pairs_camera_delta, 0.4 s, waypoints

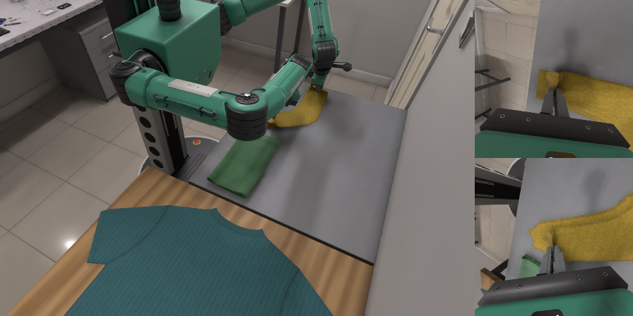R 134 -167 1117, -34 65 68, 93 13 34, 4. L 342 -293 1226, 15 40 91, -39 86 -32, 5. Base. Camera 1531, 0 -66 -75

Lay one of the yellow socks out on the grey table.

R: position x=-10 y=+8 z=+22 rotation rx=-0.3 ry=-1.9 rz=+1.8 grip=+17 | L: position x=-6 y=+6 z=+24 rotation rx=+2.6 ry=+0.8 rz=-0.6 grip=+16 | base forward=+0 left=+0 turn_left=+0.0
